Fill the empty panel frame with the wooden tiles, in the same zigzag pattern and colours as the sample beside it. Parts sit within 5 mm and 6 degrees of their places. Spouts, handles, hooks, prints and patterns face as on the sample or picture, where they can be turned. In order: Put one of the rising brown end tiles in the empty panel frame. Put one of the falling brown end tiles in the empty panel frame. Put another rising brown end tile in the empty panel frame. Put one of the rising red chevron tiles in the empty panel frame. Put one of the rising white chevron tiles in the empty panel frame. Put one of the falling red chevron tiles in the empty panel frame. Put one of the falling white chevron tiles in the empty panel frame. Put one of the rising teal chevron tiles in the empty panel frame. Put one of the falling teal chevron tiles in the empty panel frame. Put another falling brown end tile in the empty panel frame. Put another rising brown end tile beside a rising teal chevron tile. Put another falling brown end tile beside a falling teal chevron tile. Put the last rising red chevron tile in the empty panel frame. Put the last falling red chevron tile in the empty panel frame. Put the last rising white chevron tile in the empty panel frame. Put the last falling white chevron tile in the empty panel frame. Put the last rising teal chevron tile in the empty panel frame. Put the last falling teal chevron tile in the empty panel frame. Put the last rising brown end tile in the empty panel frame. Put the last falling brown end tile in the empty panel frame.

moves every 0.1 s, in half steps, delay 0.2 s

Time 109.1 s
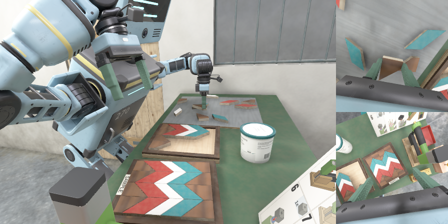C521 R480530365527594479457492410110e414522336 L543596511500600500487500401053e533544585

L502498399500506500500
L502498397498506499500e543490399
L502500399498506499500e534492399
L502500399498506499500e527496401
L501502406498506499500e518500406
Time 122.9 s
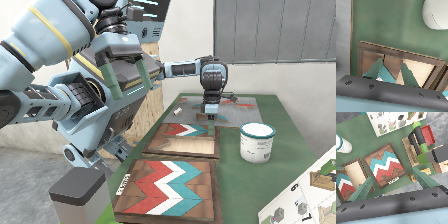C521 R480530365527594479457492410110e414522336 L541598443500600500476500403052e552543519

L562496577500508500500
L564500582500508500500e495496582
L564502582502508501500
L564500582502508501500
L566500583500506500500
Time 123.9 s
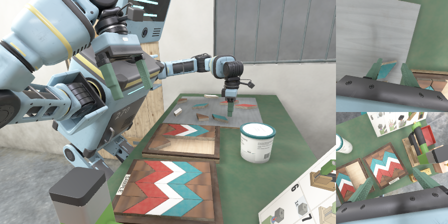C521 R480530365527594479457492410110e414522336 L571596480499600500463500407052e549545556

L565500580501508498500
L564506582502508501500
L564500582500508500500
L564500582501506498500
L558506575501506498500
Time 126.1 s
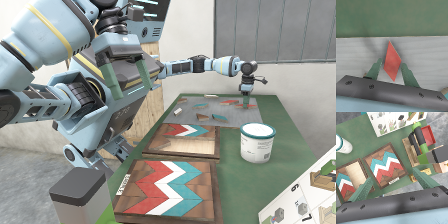C521 R480530365527594479457492410110e414521336 L606604525500600500448500414052e543548570

L500500500500500500485
hold
hold
hold
L500498500
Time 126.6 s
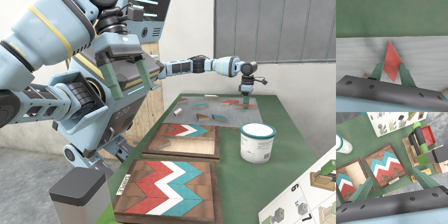C521 R480530365527594479457492410110e414521336 L606604525500600500448500414040e543548570

L500490500500500500497
L501480498
L497470497500502500500
L490464492500504500500
L477468482500506500500
L463478470500508500500
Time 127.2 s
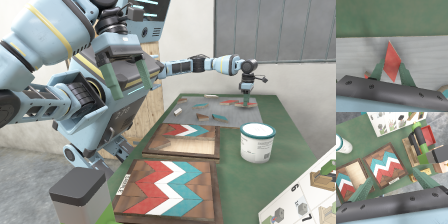C521 R480530365527594479457492410110e414521336 L606600525500600500448500415040e543547570

L444486452500508500500e494490510
L429492439499508502500e494492509
L422498436499510502500e499498502
L422500436500510500500e500500500
L422500436500508500500e506500490
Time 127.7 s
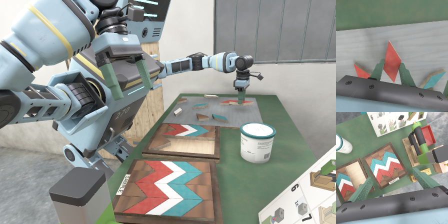C521 R480530365527594479457492410110e414522336 L594595515500600500442500418040e542544572

L423498435499508502500e509496484
L423500435499510502500e510494480
L423500435499510502500
L423502435499510502500
L423500435500510500500
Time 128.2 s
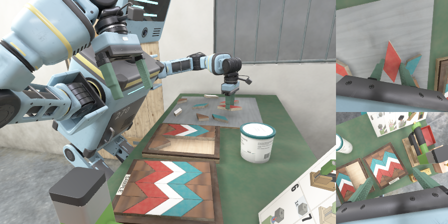C521 R480530365527594479457492410110e414521336 L573595498500600500435500424040e543543569

L423498435500508500500
L421498434499508502500e521492448
L424500437499510502500e520490445
L424500437500510500500e519492437
L423498435500510500500
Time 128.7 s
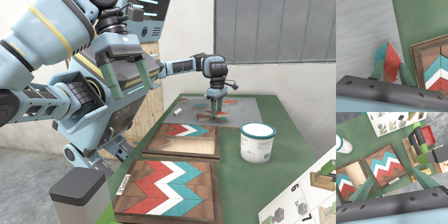C521 R480530365527594479457492410110e414521336 L552595480500600500429500429040e548543557

L421498434499510502500
L422500436499508502500
L424500437498508499500
L425500435498510499500e502494410
L421500434499510502500e496492403
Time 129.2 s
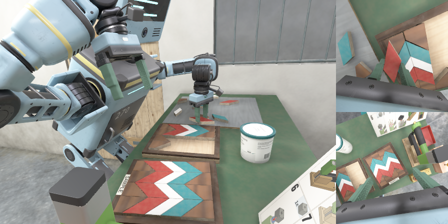C521 R480530365527594479457492410110e414521336 L531595463500600501423500436040e553542537

L423500435499510502500e489494403
L424498437500510500500e485496408
L429502441500508500500e479496412
L437506449499508502500e476500421
L455508462499508502500
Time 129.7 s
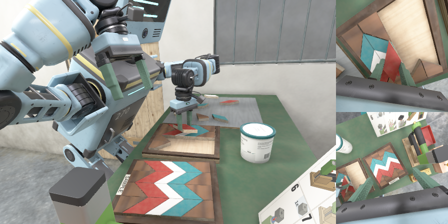C521 R480530365527594479457492410110e414522336 L512595447500600500418500443040e551540511

L473508476500506500500
L487506488
L495504496497502501500
L498502499
hold
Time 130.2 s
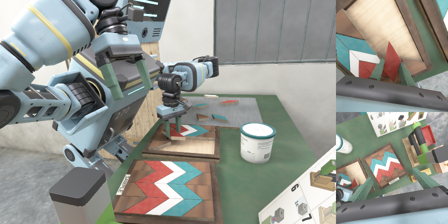C521 R480530365527594479457492410110e414522336 L499597437500600501415501448040e546541497

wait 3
L502502501
L502506501501498498500
L502510501
L500512500
L499510502
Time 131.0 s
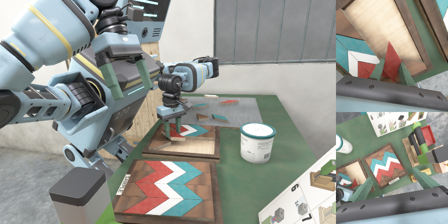C521 R480530365527594479457492410110e414522336 L499597437500600500414500448040e547541498

L497508503
L494508504
L497510503
L500508500
L500504500
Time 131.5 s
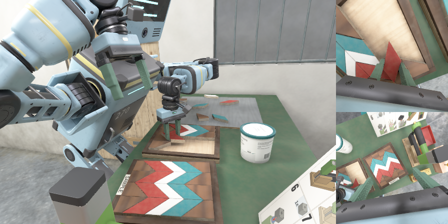C521 R480530365527594479457492410110e414522336 L499600437500600500415500448040e547543498

hold
hold
L500500500500500500507
hold
hold
